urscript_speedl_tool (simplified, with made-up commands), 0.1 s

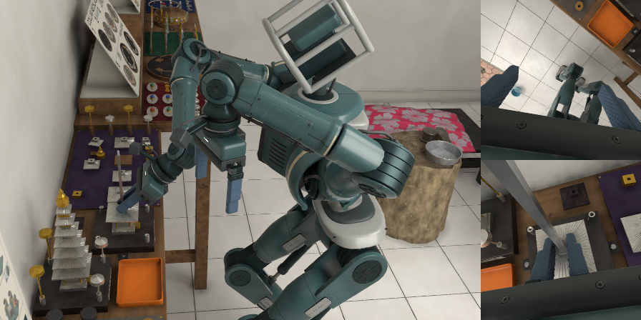R -240 836 1050, -71 70 -9, -12 1 99, 17. L -11 586 796, -2 100 -3, -50 2 87, 110. Base. Camera 923, 3 55 84, 100 -6 0

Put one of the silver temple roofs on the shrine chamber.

right: speedl(in_tool([-0.001, -0.008, 0.001, 0.00, 0.00, 0.00]), a=5)
right: rq_move(181)
left: speedl(in_tool([0.000, 0.000, 0.000, 0.00, 0.00, 0.00]), a=5)
left: rq_move(0)
set_base([0.000, 0.000, 0.00])
